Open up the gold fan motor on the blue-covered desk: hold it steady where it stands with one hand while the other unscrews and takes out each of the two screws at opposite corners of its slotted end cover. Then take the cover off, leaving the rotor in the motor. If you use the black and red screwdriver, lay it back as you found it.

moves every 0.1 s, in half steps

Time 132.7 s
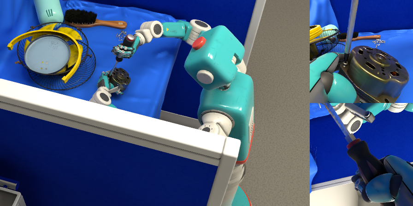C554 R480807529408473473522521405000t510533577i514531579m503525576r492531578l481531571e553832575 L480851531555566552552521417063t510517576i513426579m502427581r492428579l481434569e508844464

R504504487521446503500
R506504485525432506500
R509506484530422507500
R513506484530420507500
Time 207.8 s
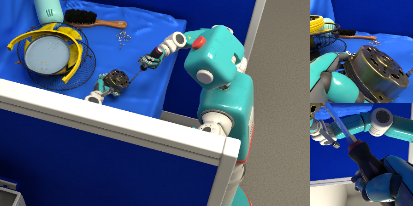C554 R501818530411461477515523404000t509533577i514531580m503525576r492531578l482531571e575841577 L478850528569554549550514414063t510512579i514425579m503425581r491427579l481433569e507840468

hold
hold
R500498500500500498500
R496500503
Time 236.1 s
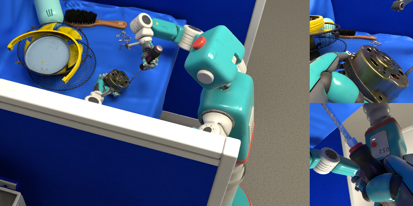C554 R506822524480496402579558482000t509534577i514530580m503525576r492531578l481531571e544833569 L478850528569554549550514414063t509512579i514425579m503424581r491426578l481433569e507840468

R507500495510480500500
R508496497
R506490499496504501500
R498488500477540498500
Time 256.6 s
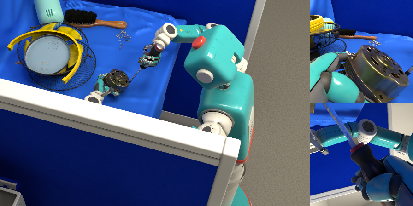C554 R500818529416465459532529410000t509535577i514530579m503525576r492531578l482530571e569839577 L478850528569554549550514414063t511512579i514425579m503425581r491427579l481433569e507839468

R496498513467560497500
hold
Lt498496501
hold
hold
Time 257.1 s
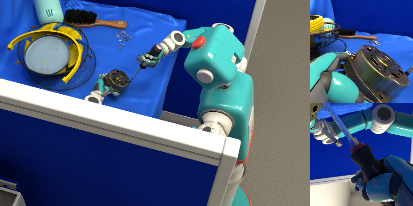C554 R500818531410462478515520403000t509535577i514530579m503525576r492531578l482530571e575839578 L478850528569554549550514414063t510512579i514425579m503425581r491427579l481433569e507839468

R502500498
R500502498
R500504498
R500506498502498500500
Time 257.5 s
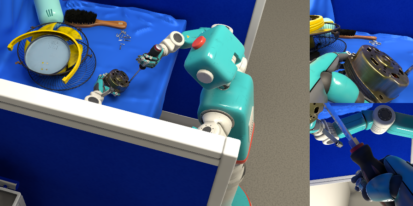C554 R499819531410462478515520403000t509535577i514530579m503525576r492531578l482530571e575840578 L478850528569554549550514414063t510512579i514425579m503425581r491427579l481433569e507839468

R501504496510486500500
R503504491518468501500
R506504485531444503500
R509506480541424503500
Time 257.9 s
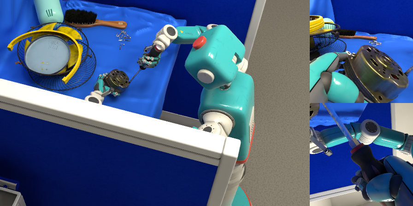C554 R501820528422467447542536417000t509535577i514530579m503525576r492531578l481530571e569840577 L478850528569554549550514414063t509512579i514425579m503424581r491426578l481433569e507839468

R513508482547412504500
R517510483550406506500 Lt501496501m500505501
R518510485548408506500
R516510489543418503500
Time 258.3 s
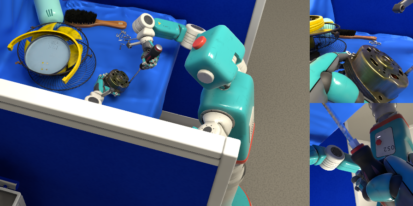C554 R505822524473492404577558474000t509535577i514530579m503525576r492531578l481530571e549835572 L478850528569554549550514414063t509511579i514425579m503424580r491426578l481433569e507839468

R513506494529450501500
R508500497510480500500
R508494497
R506490497496506501500
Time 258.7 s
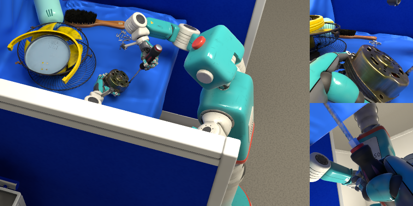C554 R507822524488500401580559490000t509535577i514530579m503525576r492531578l481530571e542831568 L478850528569554549550514414063t511511579i514425579m503424580r491427578l481433569e507839468

R498488500480540499500
R489488504459576495500
R486488511446596495500
R487490516444600495500
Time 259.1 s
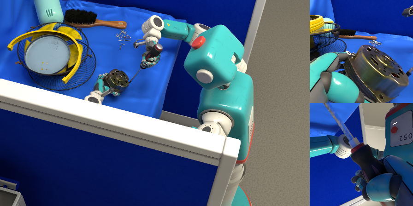C554 R502819526438474426559545434000t509535577i514530579m503525576r492531578l481530571e557837575 L478850528569554549550514414063t511511579i514425579m503424580r491427578l481433569e507839468

R489492518446600495500
R491494518450594494500
R496496513469560497500
hold
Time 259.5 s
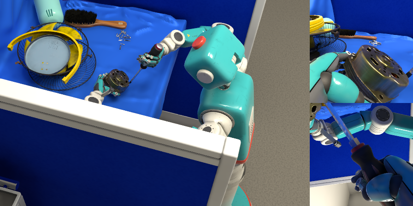C554 R500818531410463477516520403000t509535577i514530579m503525576r492531578l481530571e575839578 L478850528569554549550514414063t510511579i514425579m503424580r491426578l481433569e507839468

R500500502498504500500
R502500500 Lt498497501
hold
hold
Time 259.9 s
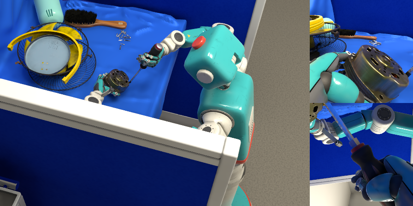C554 R500818531410463478515520403000t509535577i514530579m503525576r492531578l481530571e575839578 L478850528569554549550514414063t510512579i514425579m503424580r491427578l481433569e507839468

R502500498502502502500
R499502496
R499506496
R500506498502498500500
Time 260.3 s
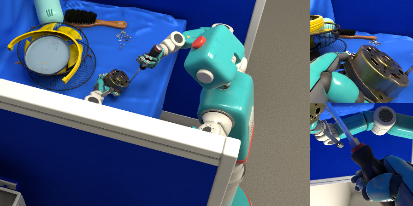C554 R499819531410462478514521403000t509535577i514530579m503525576r492531578l481530571e575839578 L478850528569554549550514414063t510512579i514425579m503424580r491427578l481433569e507839468

R501504496508484501500
R503502491518466501500
R506504485531444503500
R509506480539424505500
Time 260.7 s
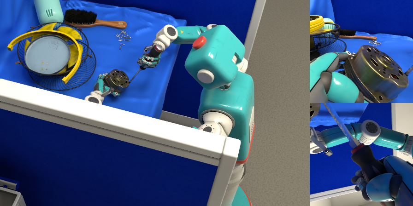C554 R501820528422467447541536417000t509535577i514530579m503525576r492531578l481530570e569840577 L478850528569554549550514414063t509512579i514425579m503424580r491426578l481433569e507839468

R513508482548412506500 Lt501496501
R515508483552406505500
R518510485549408504500
R518510489543418505500
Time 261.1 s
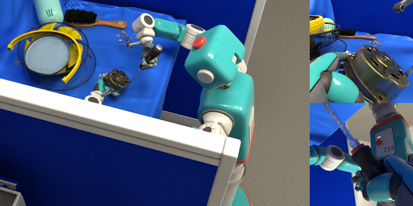C554 R505822524474492404577558474000t509535577i514530579m503525576r492531578l481530570e549835572 L478850528569554549550514414063t509512579i514425579m503424580r491426578l481433569e507839468

R513504494527450504500
R507500495510480500500
R506496497
R506490499496504501500
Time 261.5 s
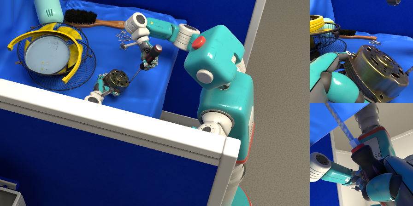C554 R506822524488500401579561490000t509535576i514530579m503525576r492531578l481530570e542831568 L478850528569554549550514414063t511512579i514425579m503424580r491427578l481433569e507839468

R498486500477540498500
R490488504459578495500
R486488513448596495500
R485490517446600495500e611526534
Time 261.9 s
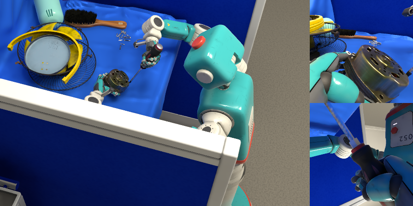C554 R502819526438474426559546434000t509535576i514530579m503525576r492531578l481530570e557837575 L478850528569554549550514414063t511512579i514425579m503424580r491427578l481433569e507839468

R487494518446600495500
R493496517451594496500
R498496513469560497500 Lt498496501i499505502m500506501
hold
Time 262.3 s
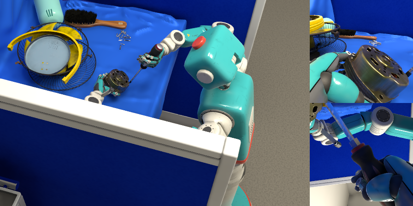C554 R500818531410462477515521404000t509535576i514530579m503525576r492531578l481530570e575838578 L478850528569554549550514414063t510512579i514425579m503424580r491426578l481433569e507839468

R500498502498504500500
hold
hold
R501502496
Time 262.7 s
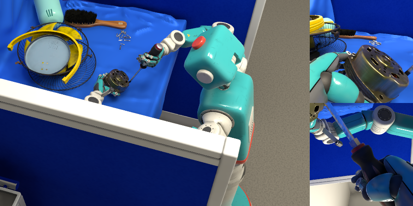C554 R500818531410462478515521403000t509535576i514530579m503525576r492531578l481530570e575838578 L478850528569554549550514414063t510512579i514425579m503425580r491427578l481433569e507839468

R499504494500502502500
R499506496
R500506498502498500500
R501504496510484500500
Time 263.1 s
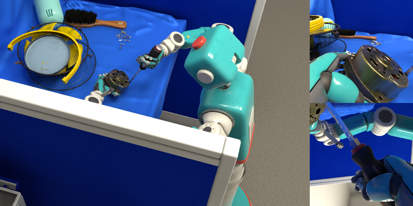C554 R500819531411462476516522404000t509535576i514530579m503525576r492531578l481530570e575839578 L478850528569554549550514414063t509512579i514425579m503424580r491426578l481433569e507839468

R502504489518466501500
R506504485531444503500
R509506482541424503500
R511508482547412504500 Lt501497501i498505502
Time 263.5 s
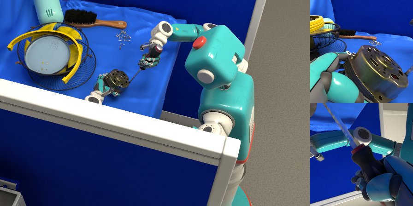C554 R502820527432472433553544428000t509535576i514530579m503525576r492531578l481530570e565839577 L478850528569554549550514414063t509512579i514425579m503424580r491426578l481433569e507839468

R515510481550406506500
R518510485550408506500
R516510489543418505500
R513506494527448502500
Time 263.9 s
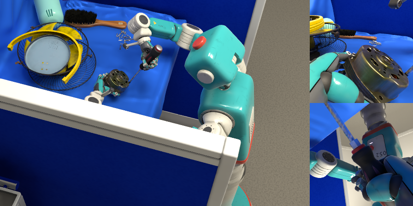C554 R506822524485498401578561487000t509535576i514530579m503525576r492531578l481530570e545832570 L478850528569554549550514414063t509512579i514425579m503424580r491426578l481433569e507839468

R508502497
R506496497
R506490499496506501500
R498488500478540500500
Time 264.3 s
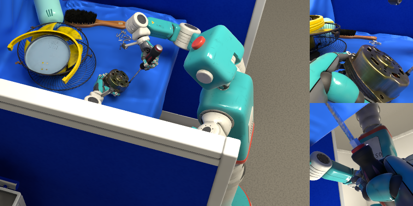C554 R506821524483497402578561485000t509535576i514530579m503525576r492531578l481530571e543831569 L478850528569554549550514414063t511512579i514425579m503425580r491427579l481433569e507839468

R489488504459576497500
R486488511448594495500
R486488515444600495500
R489492518444602495500
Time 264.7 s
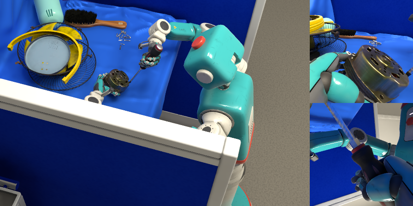C554 R502819527431471434553543427000t509535576i514530579m503525576r492531578l481530571e563838577 L478850528569554549550514414063t511512579i514425579m503425580r491427579l481433569e507840468

R493496519451594496500
R496498513469560497500
R501498506
hold
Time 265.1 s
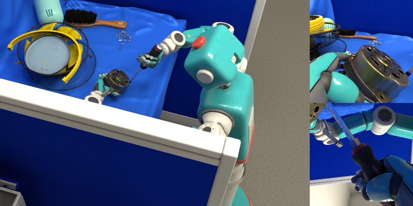C554 R500818531410462478514522403000t509535576i514530579m503525576r492531578l481530571e575838578 L478850528569554549550514414063t510512579i514425579m503425580r491427579l481433569e507839468

hold
R500500498
R498502498
R498506498 Lt498496501
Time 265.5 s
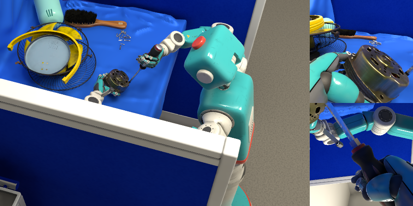C554 R499819531410462478514522403000t509535576i514530579m503525576r492531578l481530571e575839578 L478850528569554549550514414063t510512579i514425579m503425580r491427579l481433569e507839468

R500506498500498500500
R501504496508484501500
R503504491519466503500
R504504485529444503500
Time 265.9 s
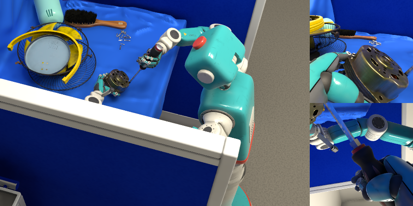C554 R500819529416464460530530410000t509535576i514530579m503525576r492531578l481530570e572840578 L478850528569554549550514414063t509512579i514425579m503424580r491426578l481433569e507839468

R507506483539426503500
R511508482548412506500 Lt501496501m500506502
R515510481552406505500
R518510485550408506500
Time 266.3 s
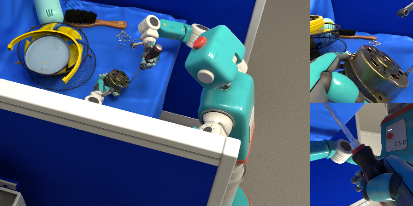C554 R504821525459485410572555458000t509535576i514529579m503525576r492531578l481530570e554837574 L478850528569554549550514414063t509511579i514425579m503424580r491426578l481433569e507839468

R516510489543418505500
R511508494527448504500t508519486i499488492l503498499
Ri499490494
hold
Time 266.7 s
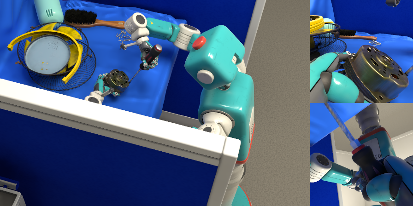C554 R506823524488500401579561491000t509535576i513527577m503525575r492531578l481530570e542831568 L478850528569554549550514414063t509511579i514425579m503424580r491426578l481433569e507839468

R502502498500498500500
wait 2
R502500498
hold
R504496497
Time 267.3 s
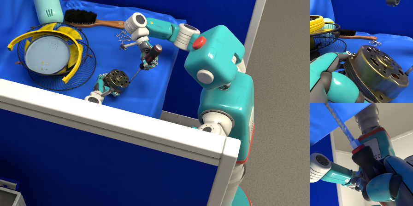C554 R506823524489500401579561491000t509535576i513527577m503525575r492531578l481530570e542831568 L478850528569554549550514414063t510511579i514425579m503424581r491426578l481433569e507839468

R506490497496506501500i499491495
R498488500477540498500
R489488504459576497500
R486488511448596495500
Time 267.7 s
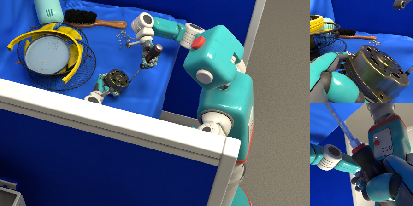C554 R504820525462485409573556460000t509535576i513527578m503525575r492531578l482530570e551835573 L478850528569554549550514414063t511512579i514425579m503425581r491427579l481433569e507840468

R487488516444602495500
R489492520444602495500
R493496519451592496500
R498498513469558497500
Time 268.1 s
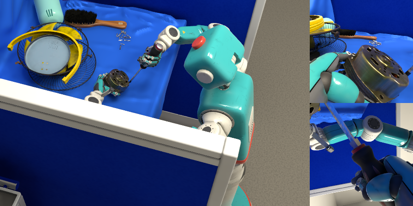C554 R500818530413463467524526407000t509535576i513527578m503525575r492531578l482530570e573839578 L478850528569554549550514414063t510512579i514425579m503425581r491427579l481433569e507840468

R501498504488524500500
hold
R502500498500500500500
hold
R502498500 Lt498497501i499505502
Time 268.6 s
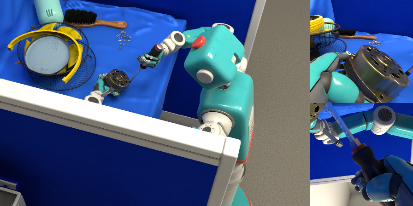C554 R500818531410461478514521403000t509535576i513527578m503525575r492531578l482530570e575839578 L478850528569554549550514414063t510512579i514425579m503425581r491427579l481433569e507839468

R500498500i499492496l502498499
R500502500
R500504498
R500506498
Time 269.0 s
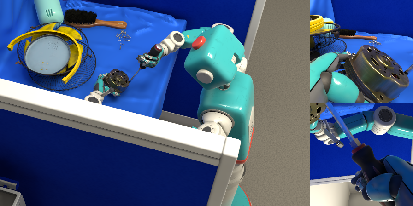C554 R499819531410461478514521403000t509535576i513528578m503525575r492531578l482529570e575840578 L478850528569554549550514414063t510512579i514425579m503425581r491427579l481433569e507839468

R499506496504490499500
R503504491512476500500
R504504487525456502500
R505504483535434504500
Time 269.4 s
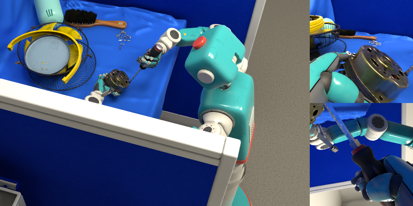C554 R500819530416464460531530410000t509535576i513527578m503525575r492531578l482529570e571840577 L478850528569554549550514414063t509512579i514425579m503425581r491427578l481433569e507839468

R509506482543418505500 Lt501496501
R515510481550408506500
R517512483552406505500
R518512487548410506500
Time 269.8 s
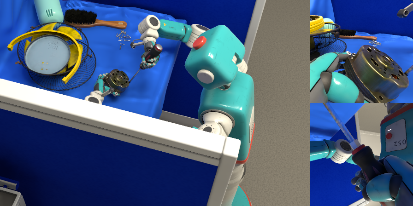C554 R504821525460485410572555458000t509535576i513527578m503525575r492531578l481529570e551836573 L478850528569554549550514414063t509512579i514425579m503424581r491427578l481433569e507839468

R515508491535432504500
R509504494518466501500
R506498497
R506494499
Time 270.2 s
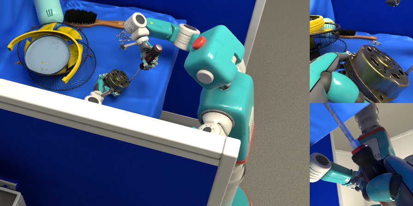C554 R506822524489500401579560491000t509535576i513527578m503525575r492531578l481529570e542831568 L478850528569554549550514414063t510512579i515425579m503425581r491427578l481433569e507839468

R502490500488520500500
R494486501467560497500
R487488508453588496500
R486488515446600495500e612534540
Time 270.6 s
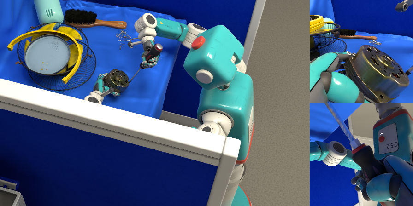C554 R504820525454481413569553451000t509536576i513527578m503525575r492531578l482529570e554836574 L478850528569554549550514414063t511512579i514425579m503425581r491427579l481433569e507840468

R487490516444602495500e613520530
R489494518446600495500
R495498517459578495500
R500500510479540497500
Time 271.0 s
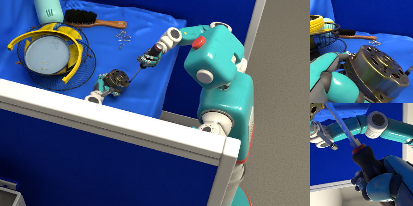C554 R500818531412462472520523405000t509536576i513527578m503525575r492531578l482529570e574838578 L478850528569554549550514414063t510512579i514425579m503425581r491427579l481433569e507840468

hold
hold
R504498497i499493497l501498500
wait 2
R501502496
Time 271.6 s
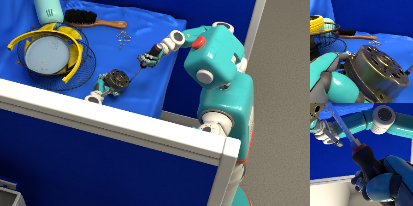C554 R500818531410462478515521403000t509536576i513527578m503525575r492531578l481530571e575838579 L478850528569554549550514414063t510512579i514425579m503425581r491427579l481433569e507840468

R499504494500500502500
R499506496
R502506498502498500500
R503504493510484500500
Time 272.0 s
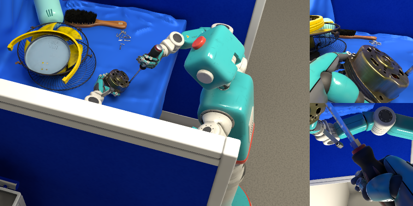C554 R500819531411461477515521404000t509536576i513527578m503525575r492531578l481530571e575839578 L478850528569554549550514414063t510512579i514425579m503425581r491427579l481433569e507840468

R502504489518466501500
R504504485529444503500
R509506482539424503500
R513508482547412504500
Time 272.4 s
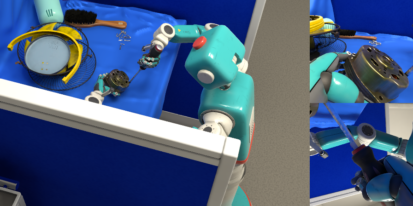C554 R501820527427468439548540422000t509536576i513527578m503525575r492531578l480530571e565839577 L478850528569554549550514414063t509512579i514425579m503424581r491426578l481433569e507839468

R515510481550406506500
R518510485550408506500
R518510489543418505500
R513506494527448502500t507518487l504498499
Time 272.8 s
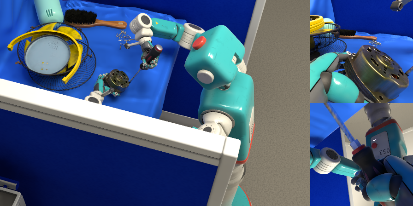C554 R506822524481495402578560482000t509536576i513527578m503525575r492531578l480530571e545832570 L478850528569554549550514414063t509512579i515425579m503424581r491427578l481433569e507839468

R508500497
R506496499
R506492499496504501500
R498488500480540499500
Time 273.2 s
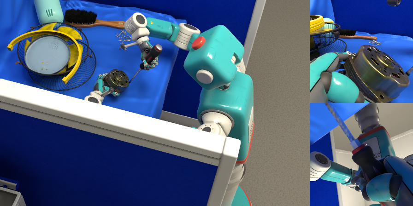C554 R507822524488499401579560489000t509536576i513527578m503525575r492531578l481530571e543831569 L478850528569554549550514414063t511512579i515425579m503425581r491427579l481433569e507840468

R490486504459576497500
R486488511448596495500
R484490515444602495500
R487492518444602495500
